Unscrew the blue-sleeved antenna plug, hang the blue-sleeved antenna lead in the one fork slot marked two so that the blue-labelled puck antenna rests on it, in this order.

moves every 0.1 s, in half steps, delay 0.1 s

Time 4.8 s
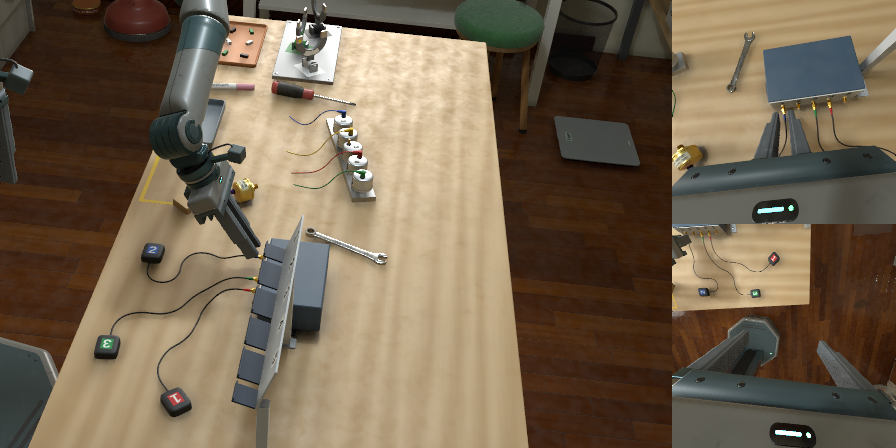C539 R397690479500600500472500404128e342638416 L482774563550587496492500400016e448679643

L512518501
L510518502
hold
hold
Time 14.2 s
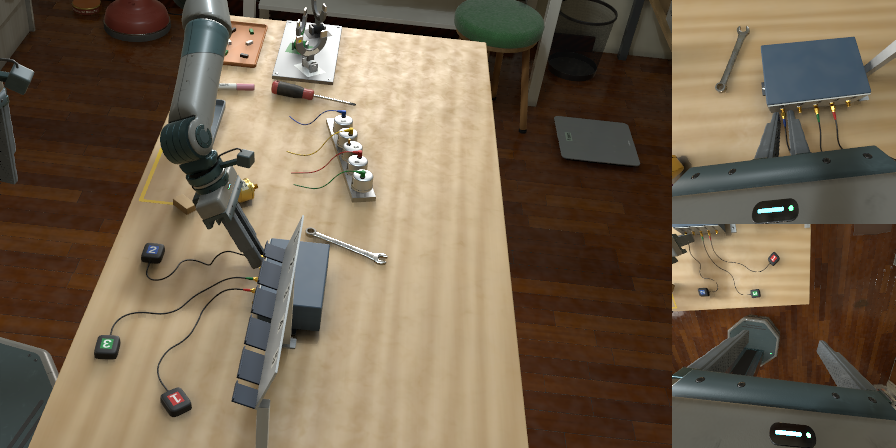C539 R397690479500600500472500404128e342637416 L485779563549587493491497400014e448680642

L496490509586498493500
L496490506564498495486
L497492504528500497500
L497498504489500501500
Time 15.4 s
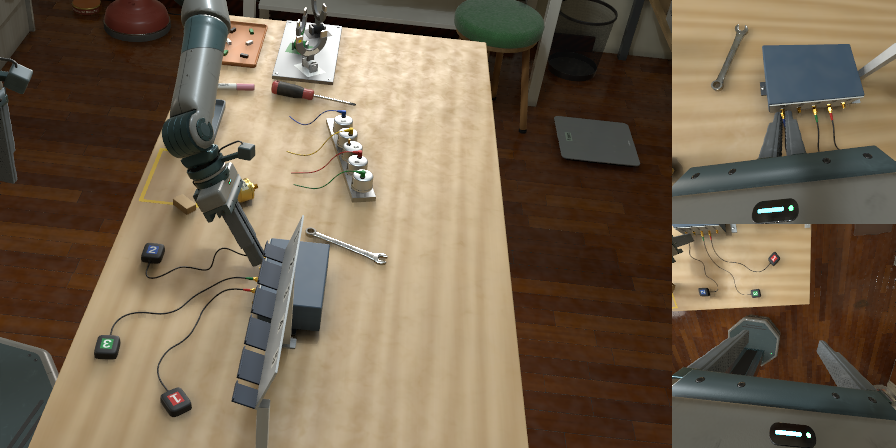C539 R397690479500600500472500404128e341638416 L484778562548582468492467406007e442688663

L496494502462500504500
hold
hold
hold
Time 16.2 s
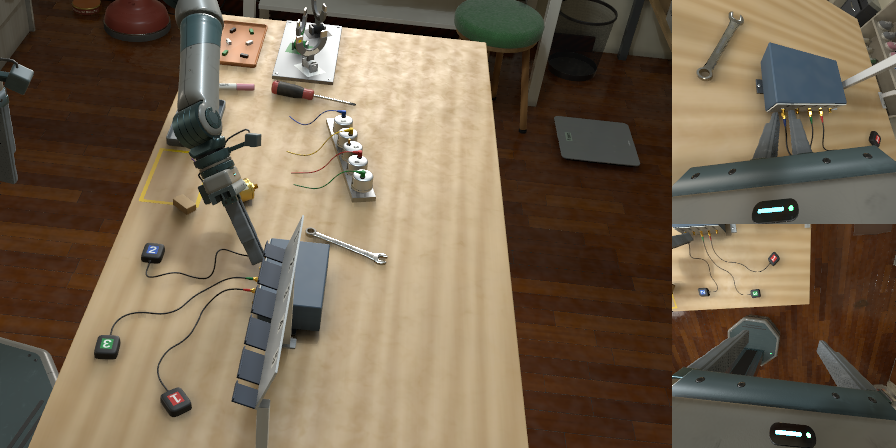C539 R397690479500600500472500404128e342637416 L484778562547576455493453412016e440691668

L500502504578500494500
L499500507593500494500
L498498510599500493500
L496494511601500492500
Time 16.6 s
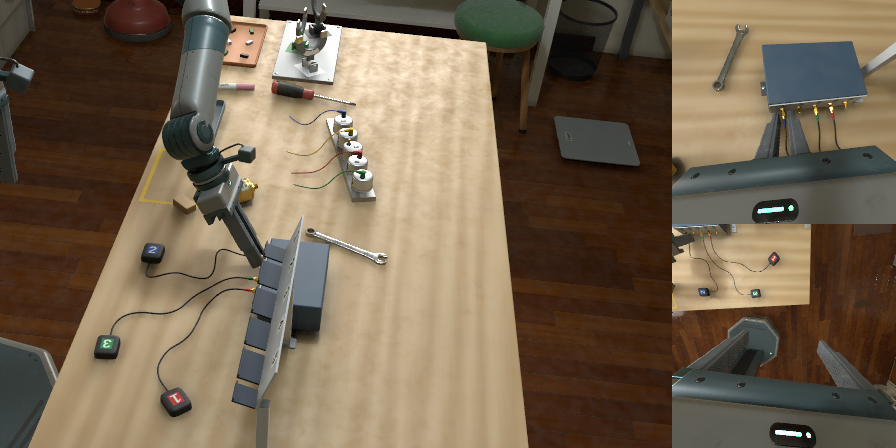C539 R397690479500600500472500404128e342638417 L484779563549586487492490401014e447682650

L498492510598498491500
L497490508584498494500
L496492504564498494486
L495494503526500498500
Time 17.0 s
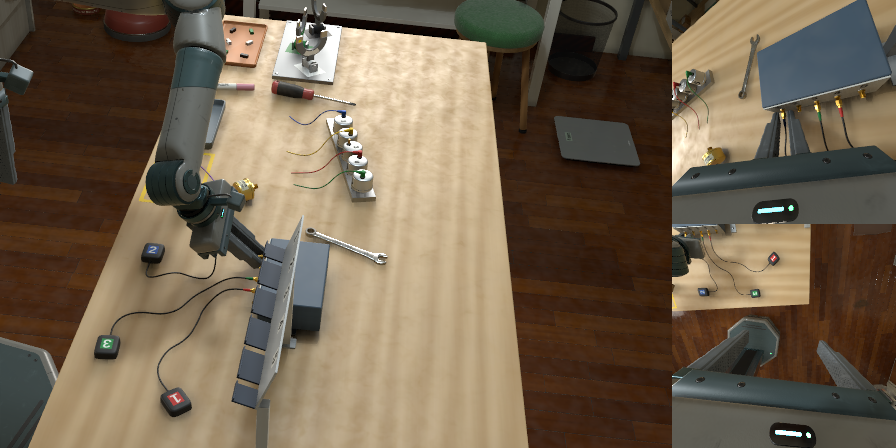C539 R397690479500600500472500404128e342638417 L485778564553579531493541409014e449677616

L496498502489500501500
L496500500451500505500
L496500497425500506500
L496500497410500507500
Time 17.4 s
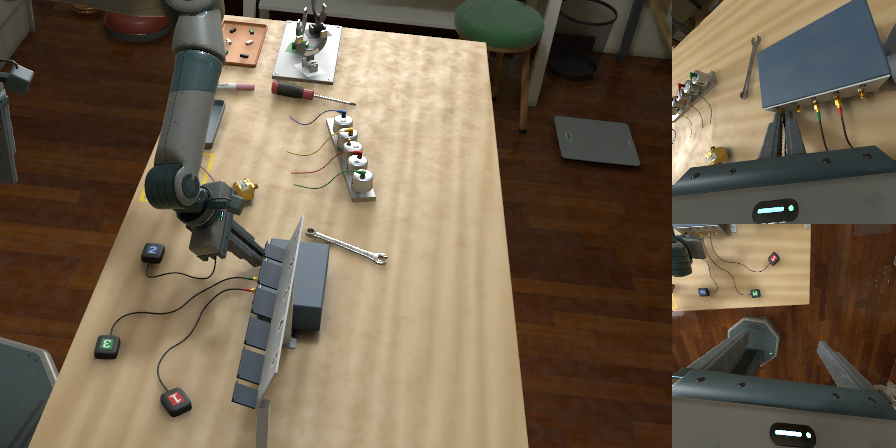C539 R397690479500600500472500404128e342637417 L485778564552581526492535406007e448676614

L496498496403498508500
L496498496403498508500
L496496496406498509500
L496494496419498507500
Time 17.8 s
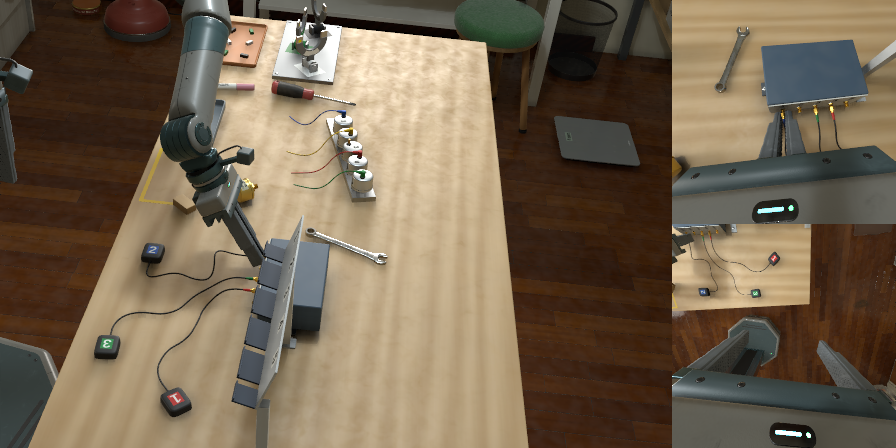C539 R397690479500600500472500404128e341638416 L484778562549585479492481402007e447681648

L495494498438500506510
L496496502477500503507
L497498504513500500500e514478470
L498498501549500495500
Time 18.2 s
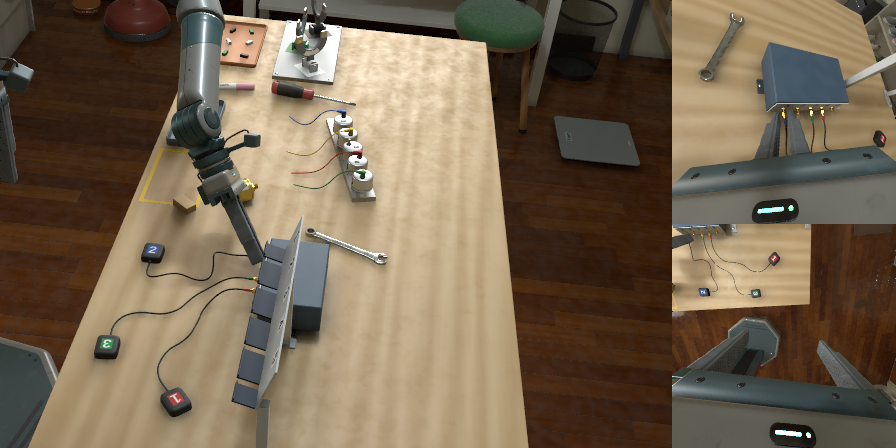C539 R397690479500600500472500404128e341638416 L484778562547577456492454411014e440690668

L497500504575500494500
L499500507590500493500
L499498512599498493500
L497494513601498492500
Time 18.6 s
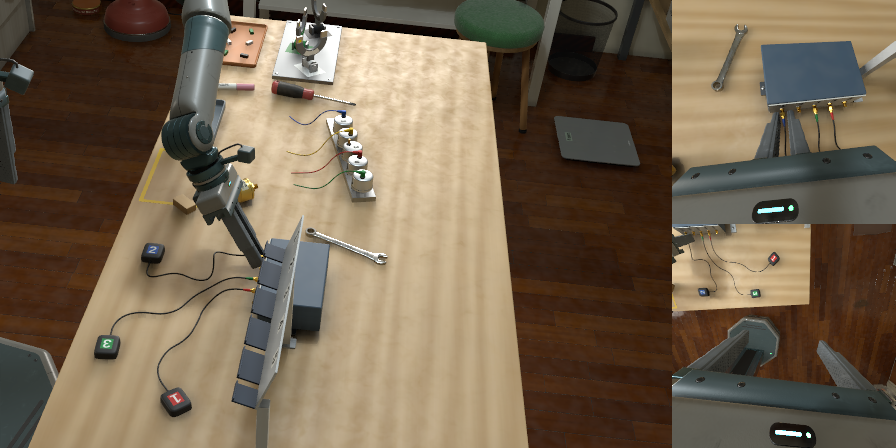C539 R397690479500600500472500404128e342638416 L484779562549586487491490401014e447681650

L496492511599498493500
L497490508584498494500
L496490506564500495486
L496494504528500497500
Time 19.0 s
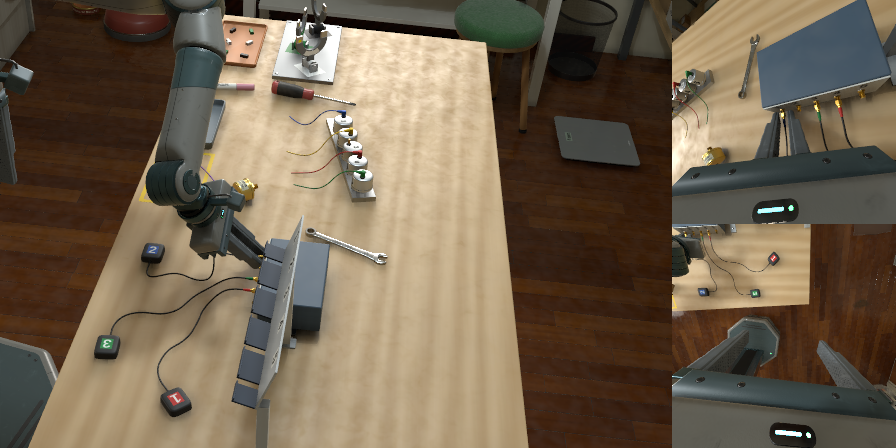C539 R397690479500600500472500404128e342638417 L485778564553579531493541409012e449676616

L496498502489500501500
L496500500451500505500
L495500498425500506500
L496500496410498507500
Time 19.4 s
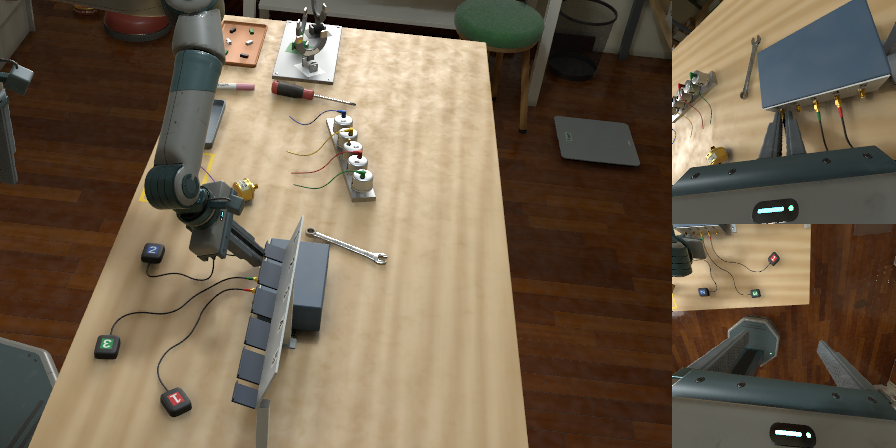C539 R397690479500600500472500404128e342637417 L485778564552581526492535406007e448676614

L496498496403498508500
L496498496403498508500e469552701
L496496496406498509500
L496494496419500507500
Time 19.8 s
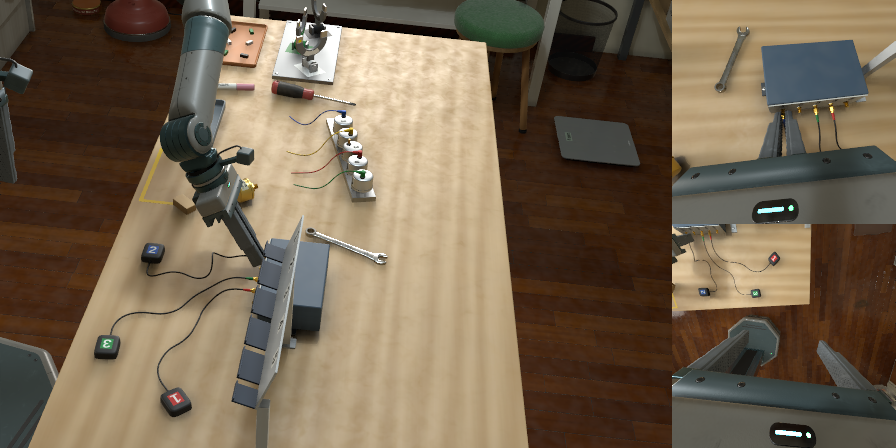C539 R397690479500600500472500404128e341638416 L484779562549585479492481402007e447680647

L495494498438500506510
L496496502477500503507
L496498504513498500500
L496498502550500497500
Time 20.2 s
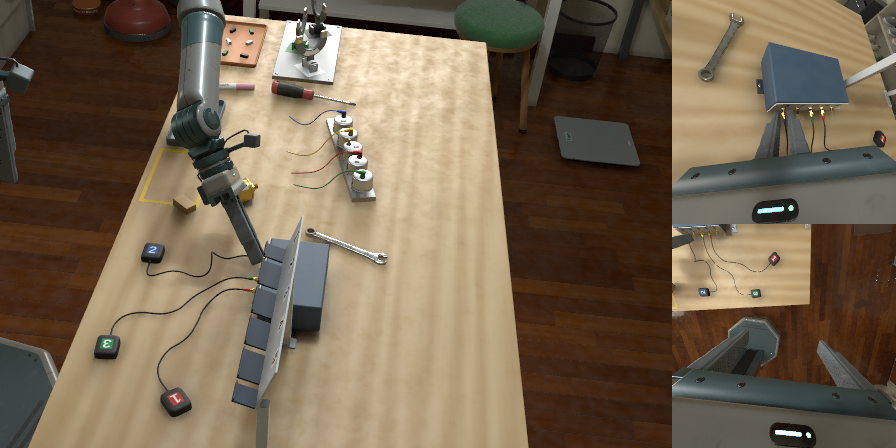C539 R397690479500600500472500404128e341638416 L484778562547576455493452412014e440690668

L497500504575500494500
L499500507590500493500e550420307
L499498512599500493500
L499494512601498492500
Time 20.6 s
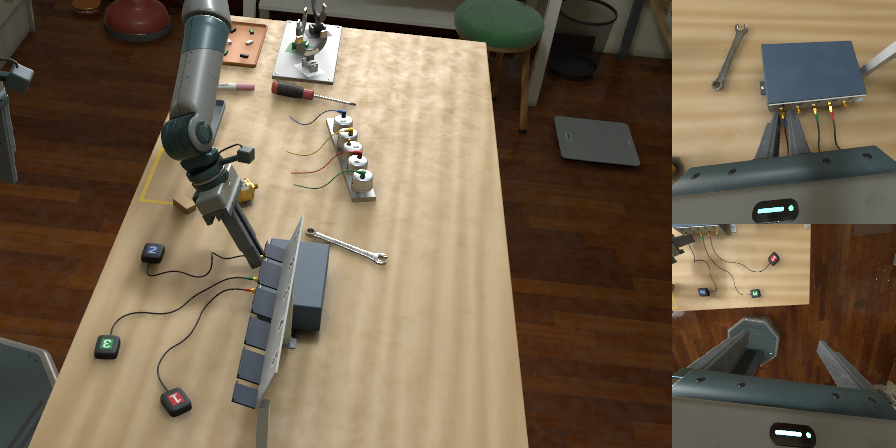C539 R397690479500600500472500404128e342637416 L484779562549586487491490401014e447681649

L498492510598498491500
L497490508584498494500
L496490506564500495486
L496494504526500498500
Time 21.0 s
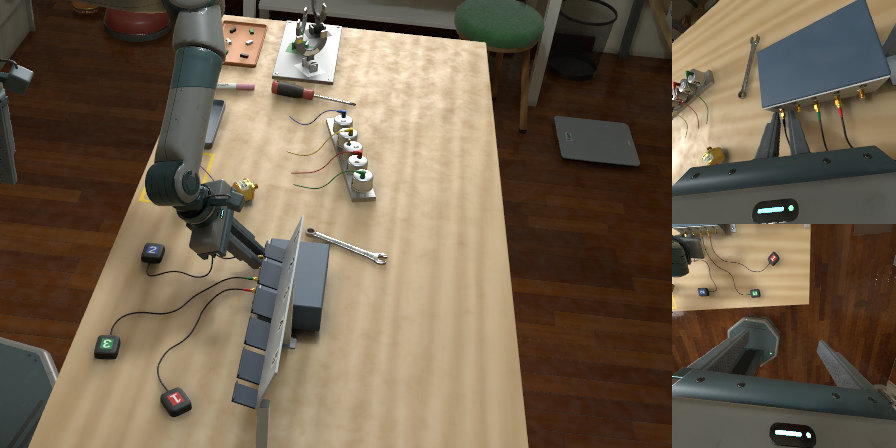C539 R397690478500600500472500404128e342637416 L484778564553579531493541409014e449675615

L497498504489500501500
L499500503451498505500
L499502498425500506500
L498502496410500507500
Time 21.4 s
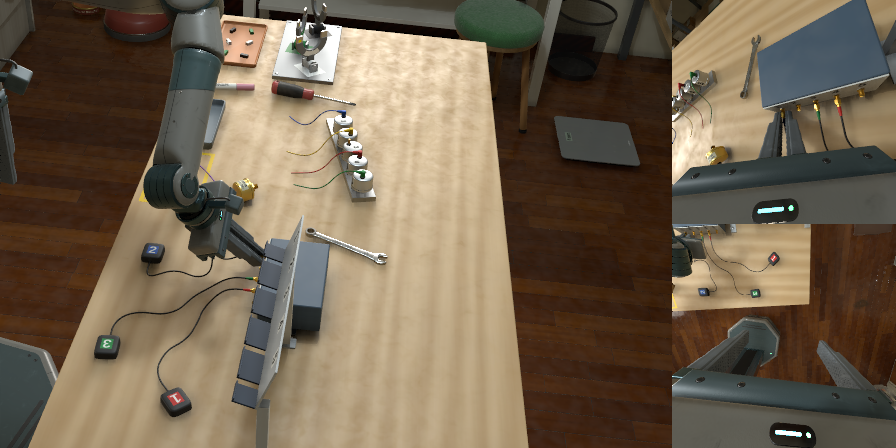C539 R397690479500600500472500404128e342637416 L484778564552581526492534406007e448675613

L498500496403500508500
L497500495403498508500
L497498495406498509500
L498496496419498507500
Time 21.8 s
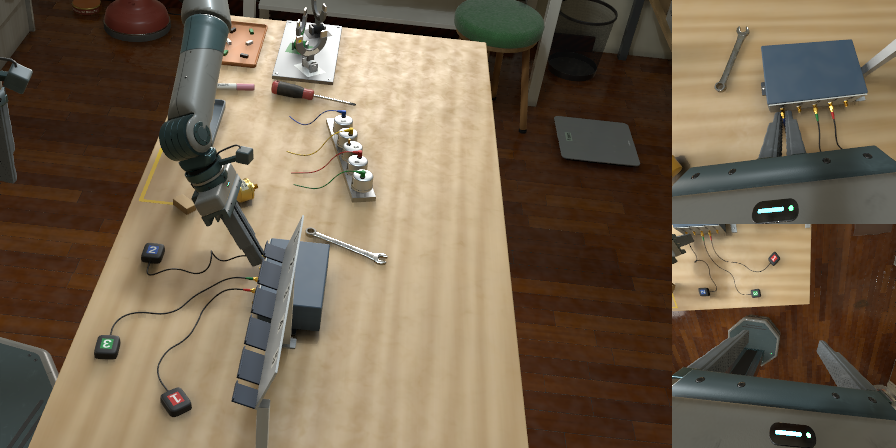C539 R397690479500600500472500404128e342637416 L484778562549585479492481402007e447679647

L499496498438500506510
L498498501477500503507
L499498503515500499500e516474470
L498498501550500497500
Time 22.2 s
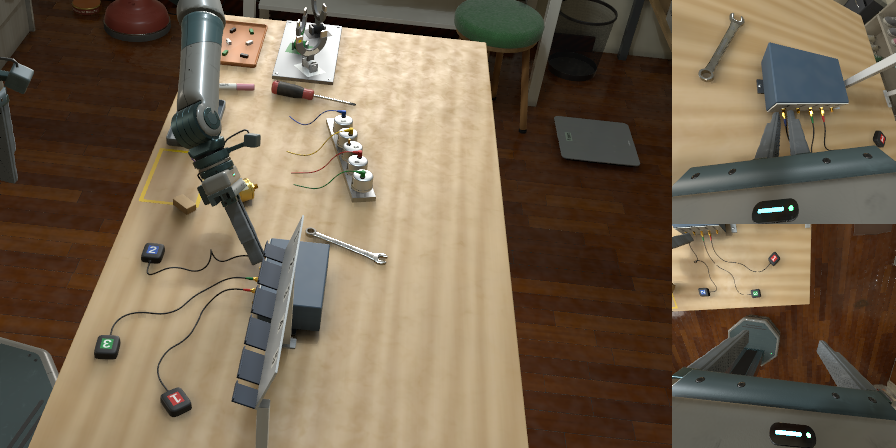C539 R397690479500600500472500404128e342637416 L484778562547576455493452412014e440690668

L497498504575500494500
L497498508590498493500
L496498511599498493500
L497494513601498492500
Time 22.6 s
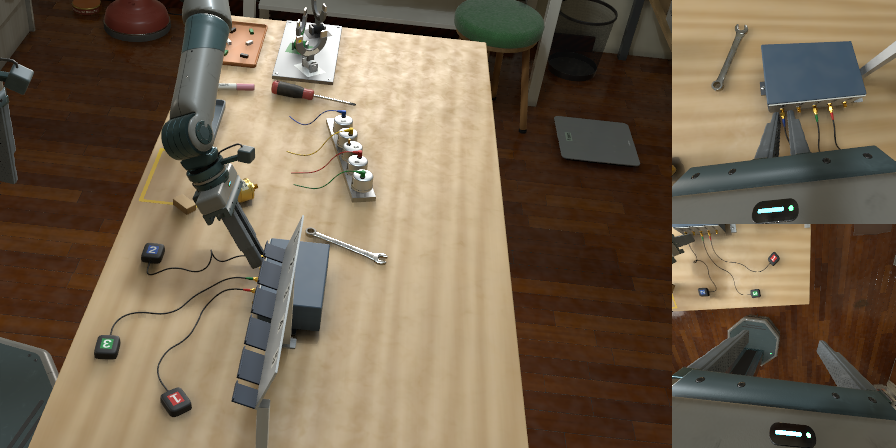C539 R397690479500600500472500404128e342638416 L484779563549586487492490401014e447679649

L498492510599500493500
L497490508584500494500
L496490506564500495486e481524364
L496494504528500497500
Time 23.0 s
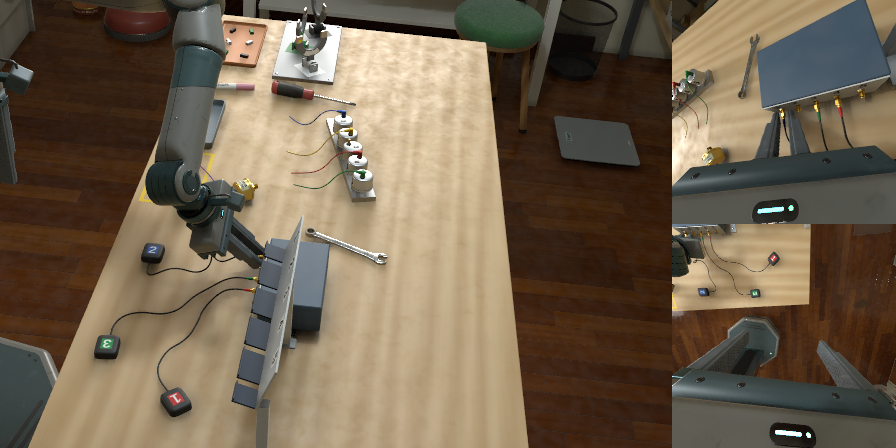C539 R397690479500600500472500404128e342638417 L484778564553579531492541409014e449674615

L497498504489498501500
L496500500451500505500
L497500499425500506500
L496500497410500507500
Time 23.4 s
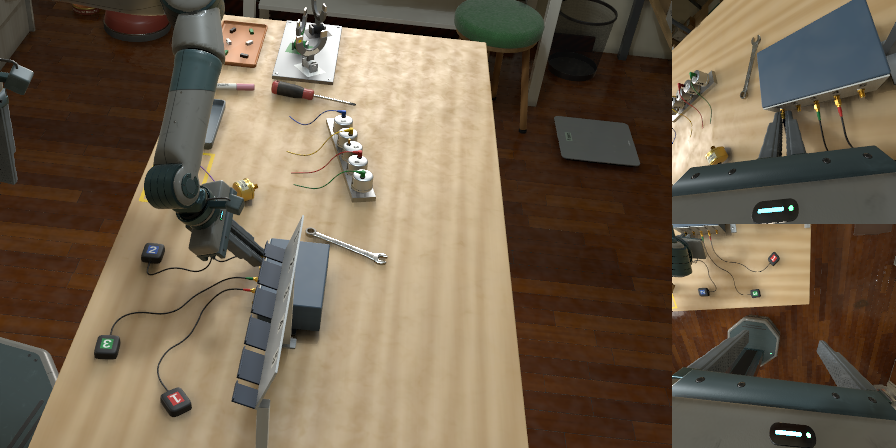C539 R397690479500600500472500404128e342637417 L484778563552583521492529405007e449675621

L496500496403498508500
L496498496403498508500
L496496496406498509500
L496496497419498507500
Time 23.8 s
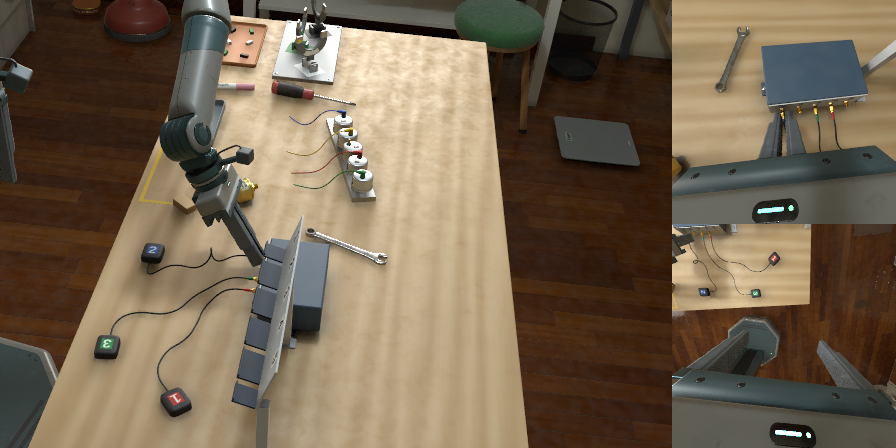C539 R397690479500600500472500404128e341638416 L484778562549585479492481402007e447680647

L496496497437500507500
L496496500462500504500
L496496502
hold
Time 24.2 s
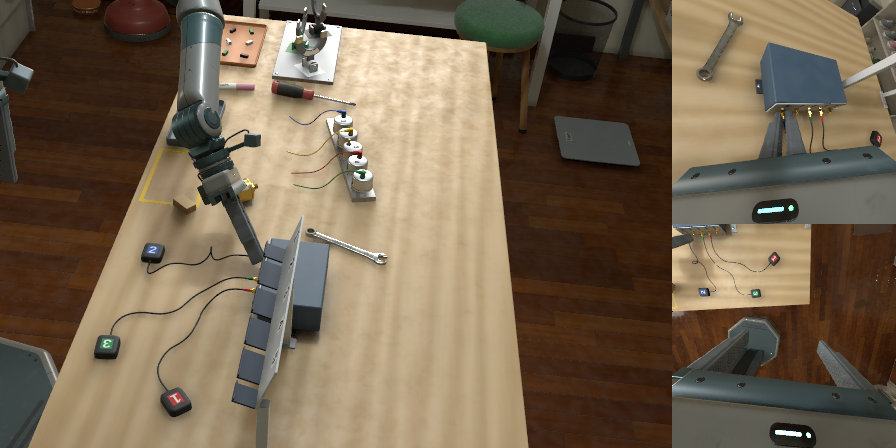C539 R397690479500600500472500404128e341638416 L484778562546574451493449415007e439691669

hold
hold
hold
L496498502515500499510
L497500504532500497507e533454436
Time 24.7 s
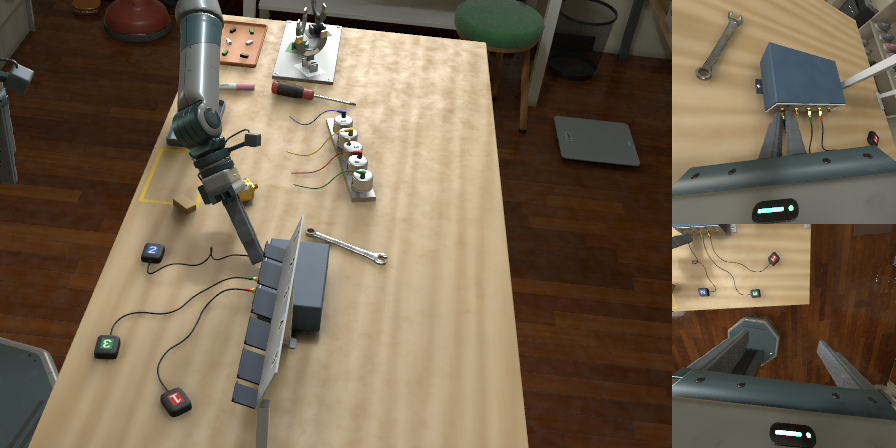C539 R397690479500600500472500404128e342638416 L484778562546574450493447415007e438692671

L497500504558500495500
L498502505578500494500
L499500507591498494500
L500496509597498494500
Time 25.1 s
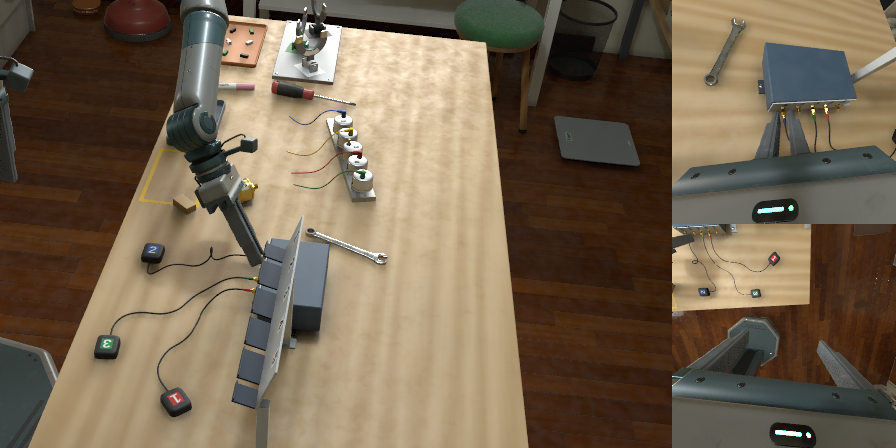C539 R397690479500600500472500404128e342638417 L484779562548584476492477403014e447680649

L498494510601500492500
L496490511598500491500
L496490509586500493500
L496490506564498494486
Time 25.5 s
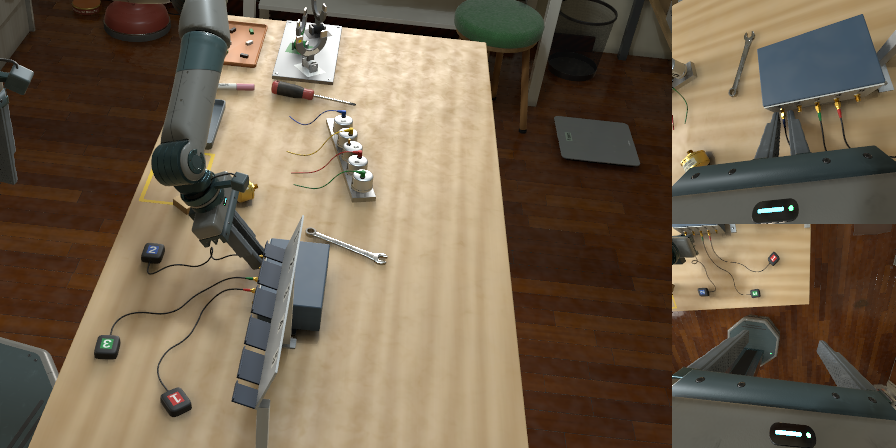C539 R397690479500600500472500404128e342638417 L484779564551584517492525404014e449675623

L497494504526498498500
L498498501489500501500
L497500499450500503500
L496500497424500505500
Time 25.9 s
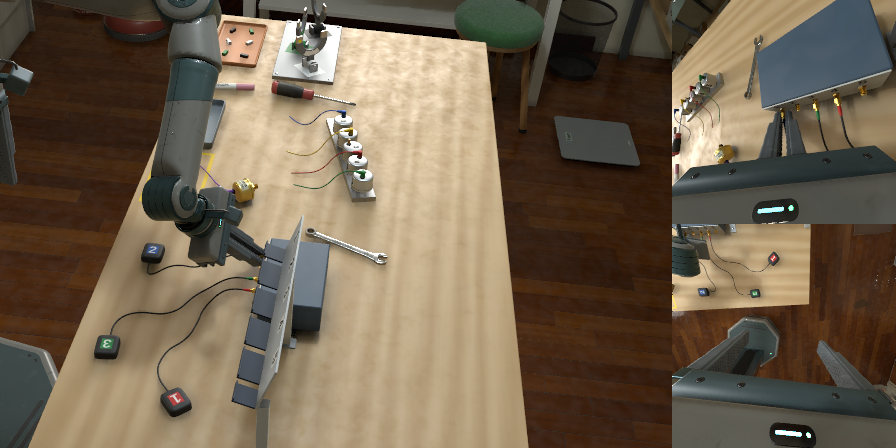C539 R397690478500600500472500404128e342637417 L484778564553577536493546412007e448675609

L497500495410500507500
L497498495406498509500
L497496495404498510500
L497496495406498509500
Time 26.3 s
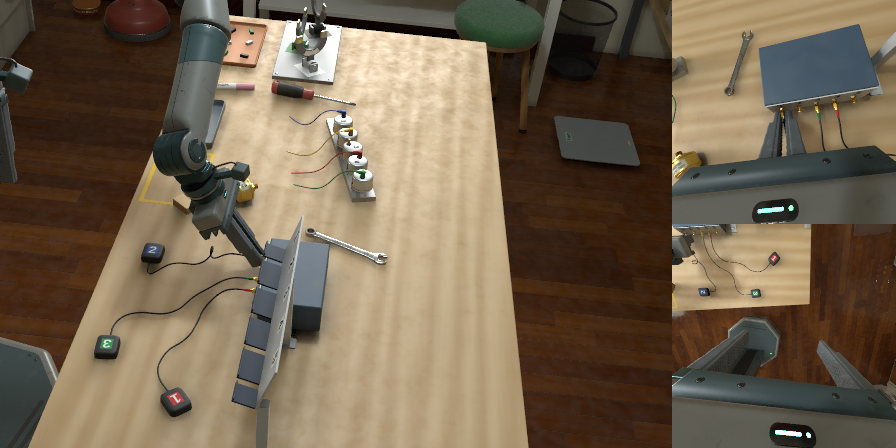C539 R397690479500600500472500404128e341638416 L484779563550586491492494401007e448679647

L498494496419498507500
L497494499440500506510
L498496501479500502507e483522538
L496498502515500499500
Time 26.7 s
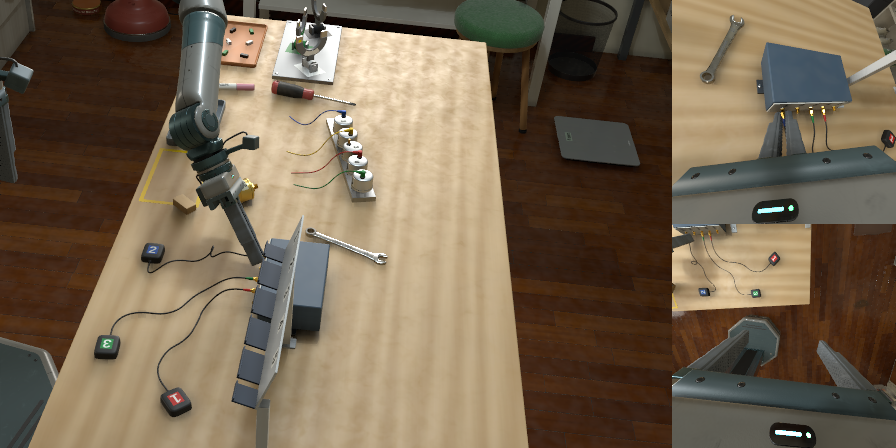C539 R397690479500600500472500404128e341638416 L484778562547577457493454411017e441689666

L498500501549500495500e542442396
L497500504575500494500
L499500507590498493500
L499498512597498493500
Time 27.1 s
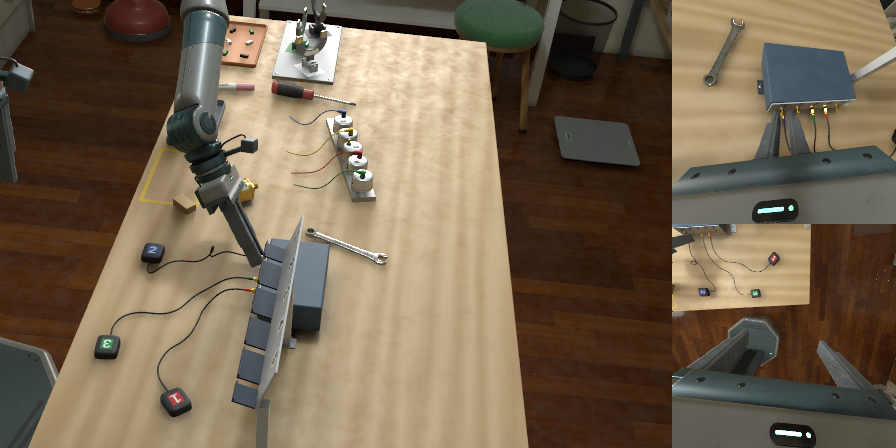C539 R397690479500600500472500404128e342637416 L484779562548583471492471405014e445683656

L497496513601498492500
L497492513599500493500
L496490509586500493500
L496490506564500495486e480520358
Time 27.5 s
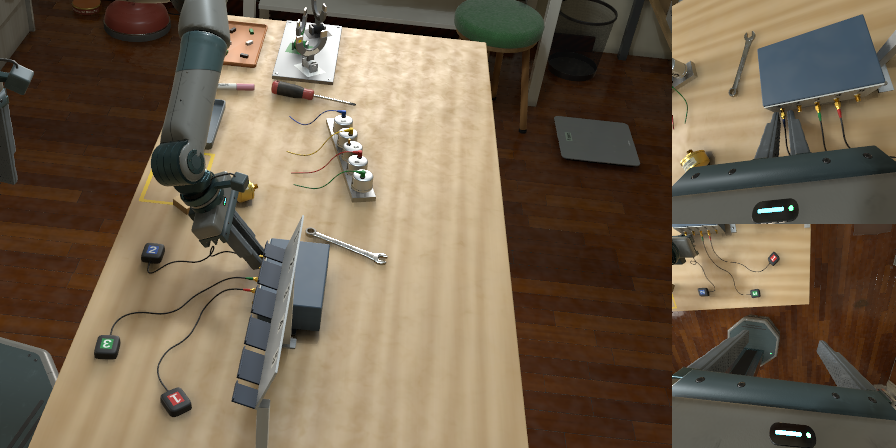C539 R397690479500600500472500404128e342637416 L484779563552584517492525404014e449674622

L496494504528498497500e490516445
L497498504489498501500
L497500499451500505500
L496500497425500506500
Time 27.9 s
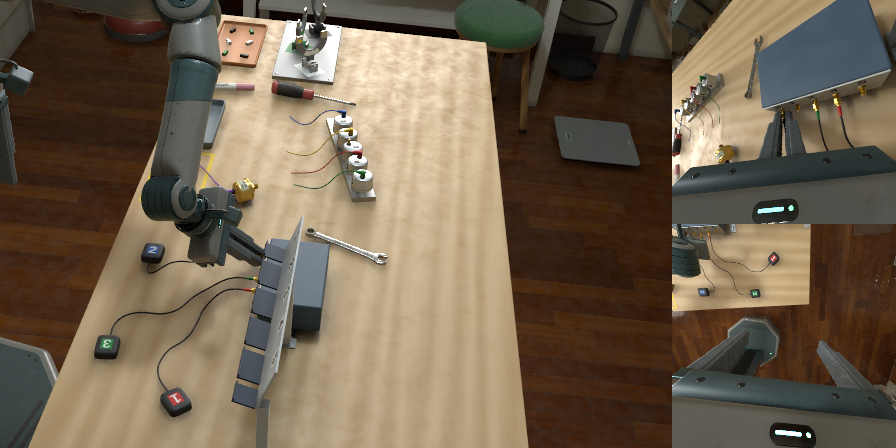C539 R397690478500600500472500404128e342637417 L484778564553577536493546412007e448676608

L496500497410500507500
L497500495403498508500
L497498495403498508500
L497496495406498509500
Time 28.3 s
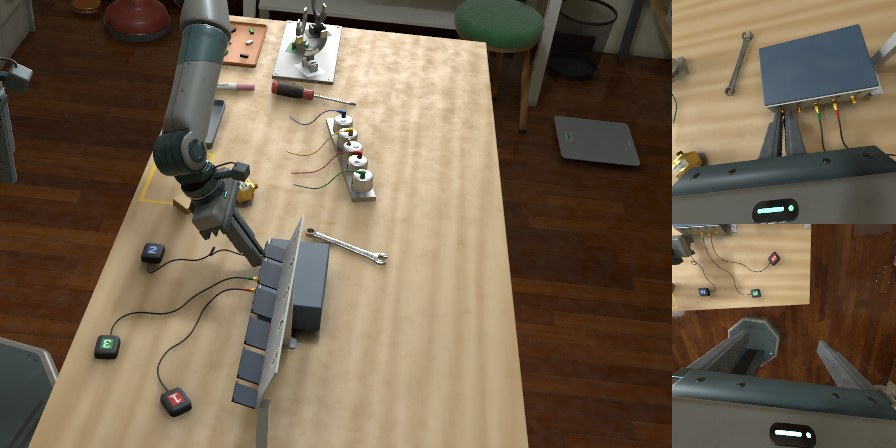C539 R397690479500600500472500404128e342637416 L484778563550586497491501400007e449677638

L496496496419500507500
L496496497440500506510
L496496502477500503507
L497498504513498500500
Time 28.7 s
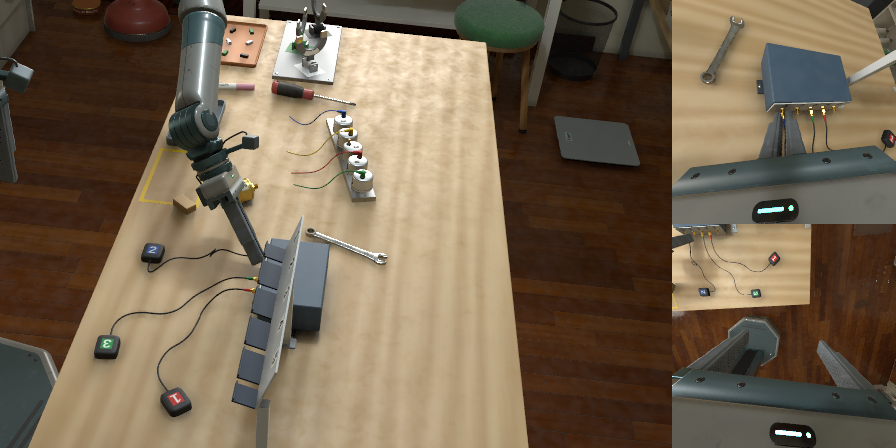C539 R397690479500600500472500404128e341638416 L484778562547577457492455411016e441689666

L498500501550500497500e542444401
L497502504575500494500
L499500507590500493500
L499498512599500493500e536434283
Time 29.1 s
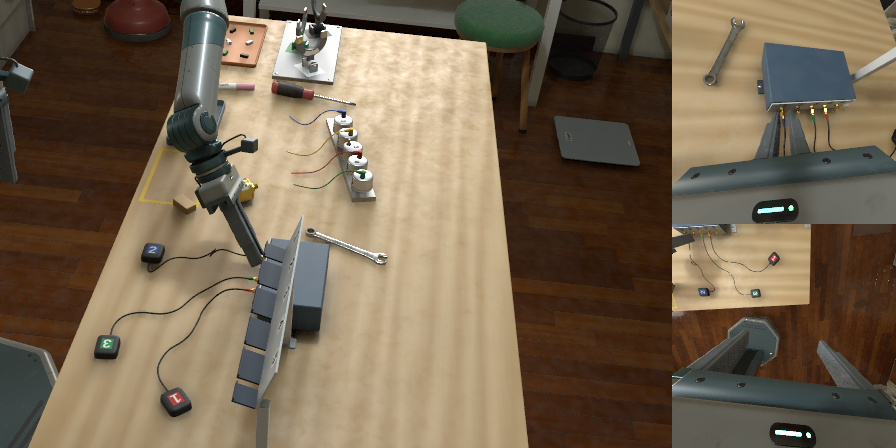C539 R397690479500600500472500404128e342638416 L484779562548584476492477403014e447681649

Re503498501 L499494512601498492500e518452269
L497492513598498491500
L496490509586498493500
L496490506564500495486
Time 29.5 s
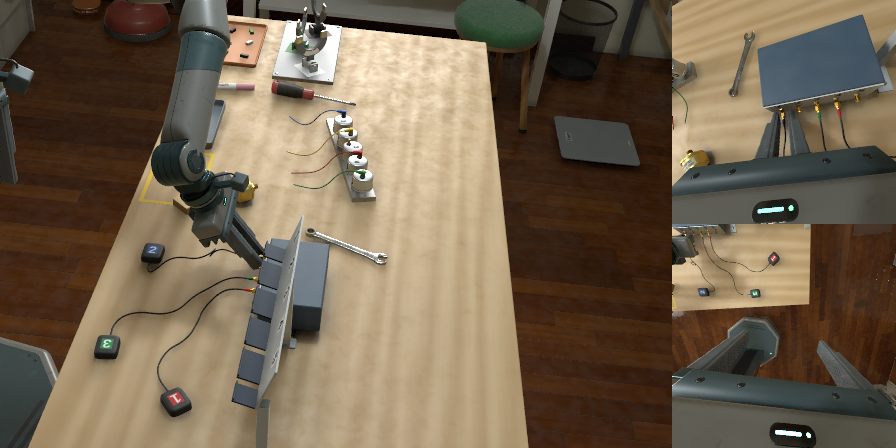C539 R397690479500600500472500404128e342637416 L484779563552584517492525403014e449675623

L497492504528500497500
L496498502489500501500
L497498499451500505500
L496500497425500506500
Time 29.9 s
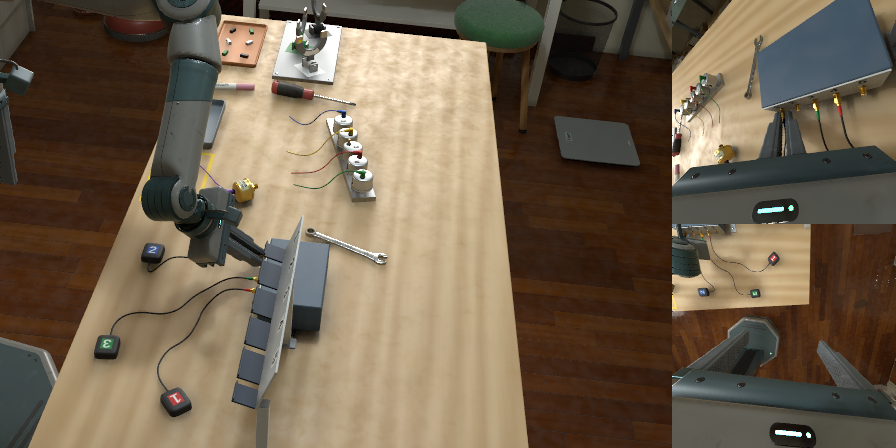C539 R397690479500600500472500404128e342637417 L484778564553577536493547412007e448675608

L496498496410500507500
L497498495405498507500
L497496495403498508500
L497494495406498509500
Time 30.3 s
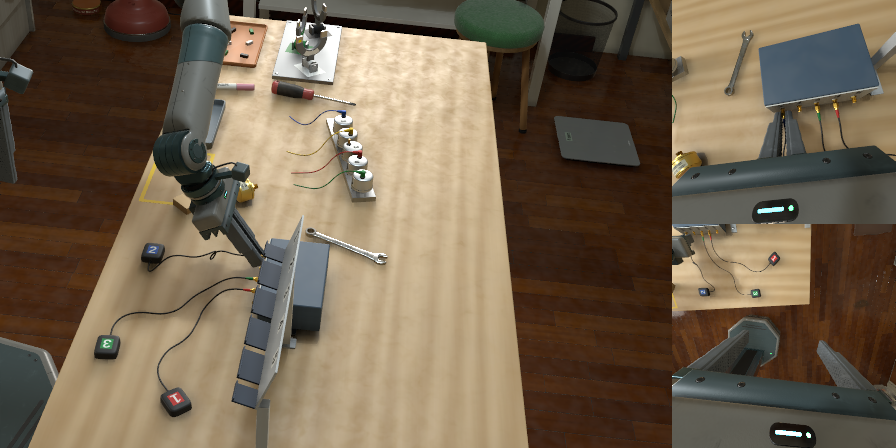C539 R397690479500600500472500404128e341637416 L484779563550586497491501400007e449676638

L496494496419498507500
L497494499440500506510
L496496502477500503507
L497496504513500500500e514478470
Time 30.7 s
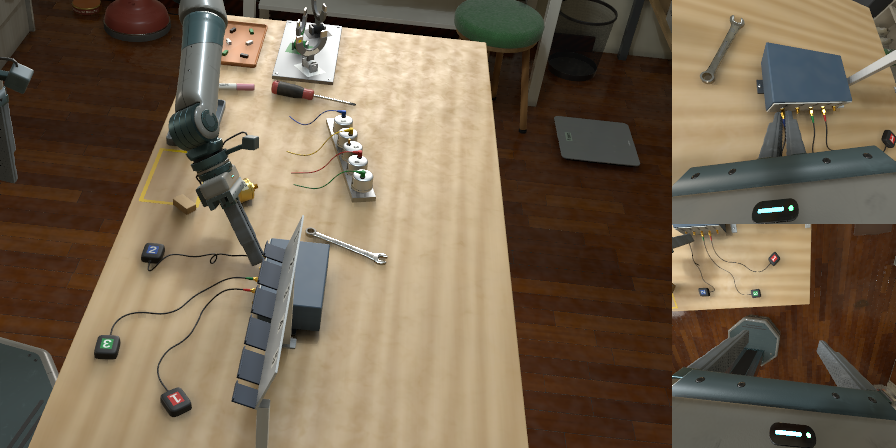C539 R397690479500600500472500404128e341637416 L484778562547577457492455411007e441688666

L497498504550498497500
L498500505575498493500
L497498508590500493500
L499498512598500491500
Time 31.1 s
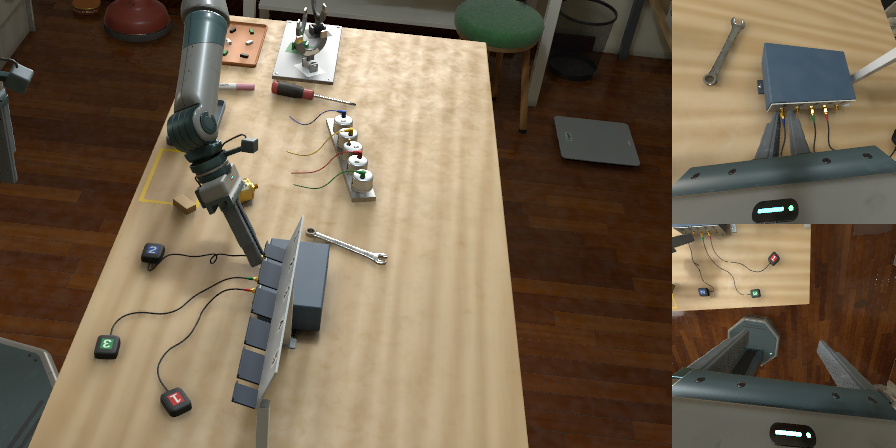C539 R397690479500600500472500404128e341637416 L484778562548583471492471405014e445682656

L499496512601500492500
L498494510598500491500
L497492508586498493500
L496490506564498495486
